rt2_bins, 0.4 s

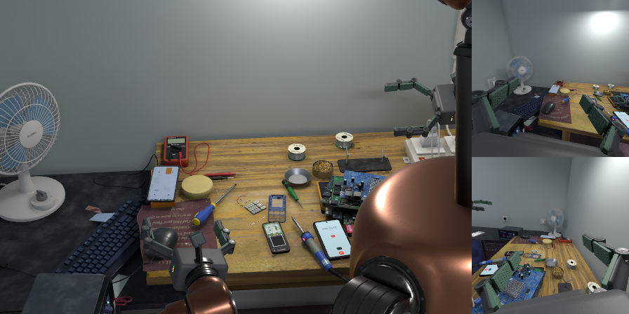R 494 -482 240, 73 68 -7, 66 -67 34, 138. L 531 237 284, 84 -53 -7, -53 -81 -27, 138. Camera -336 994 1230, 56 -60 -57, -74 -67 -2

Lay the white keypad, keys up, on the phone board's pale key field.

0 128 128 164 128 127 128 0 128 128 164 128 128 128 0
